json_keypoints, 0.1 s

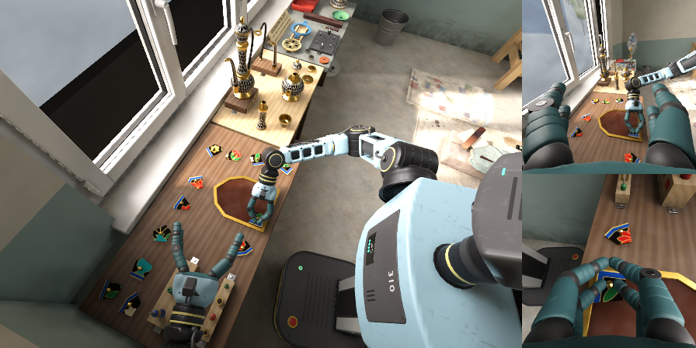R 393 -149 44, 2 73 -68, 100 -2 1, 0, tips 19 -7 130, 19 7 130, -19 13 132, -19 -11 132. L 475 20 339, 10 -99 -7, -99 -9 -8, 112, tips 19 66 131, 19 -66 131, -19 -66 131, -19 66 131. Base. Camera 362 142 869, 7 -49 -87, -97 -23 6
{"right": {"points": [390.9, -236.8, 125.5, 383.2, -148.8, 43.7, 403.2, -149.2, 43.8], "thumb": [18.6, -6.7, 130.3], "index": [18.6, 6.5, 130.3], "middle": [-18.6, 12.5, 131.6], "ring": [-18.6, -11.4, 131.8]}, "left": {"points": [463.0, 139.5, 347.9, 409.6, 14.3, 334.1, 540.3, 26.6, 344.6], "thumb": [18.6, 66.1, 131.0], "index": [18.6, -66.2, 131.0], "middle": [-18.6, -66.2, 131.0], "ring": [-18.6, 66.2, 131.0]}, "base": [0.0, 0.0, 0.000]}

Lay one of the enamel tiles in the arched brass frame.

{"right": {"points": [389.2, -234.7, 121.9, 381.5, -146.7, 40.1, 401.5, -147.1, 40.2], "thumb": [18.6, -4.4, 130.3], "index": [18.6, 3.1, 128.9], "middle": [-18.6, 6.0, 129.4], "ring": [-18.6, -4.3, 128.6]}, "left": {"points": [463.0, 139.6, 347.8, 409.6, 14.3, 334.0, 540.3, 26.6, 344.6]}}
